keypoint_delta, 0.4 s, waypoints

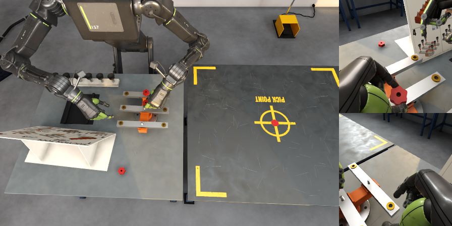R -297 793 417, 51 82 26, 44 1 -90, 29, tips 15 16 124, 15 77 125, 6 44 74, -10 40 66, -21 39 60. L -134 829 476, -55 82 17, 29 0 96, 16, tips 15 -25 124, 15 -67 125, 6 -45 63, -10 -42 56, -22 -42 51. Base. Camera 965, -2 89 45, 100 3 0

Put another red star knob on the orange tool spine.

R500500501501499495497499503t500500500m500500500r500500499l500500500 L495501497495501486504501515t502479494i503521493m500500500r500501501l500500500 B500500500
